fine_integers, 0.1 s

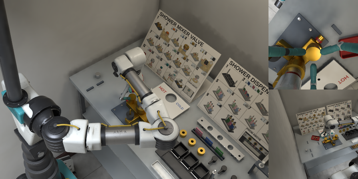R 497 -120 68, 0 0 -100, 98 18 0, 36, tips 0 -25 166, 21 12 167, -21 13 167. Camera -202 -833 1417, 43 44 -79, 75 -66 4
49739,-12019,6817,20074,24153,71,3627,0,-2467,16623,2092,1185,16735,-2132,1285,16718

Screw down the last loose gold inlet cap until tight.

49333,-12132,7001,17902,25825,76,2295,0,-2567,16723,1092,585,16735,-1132,685,16718
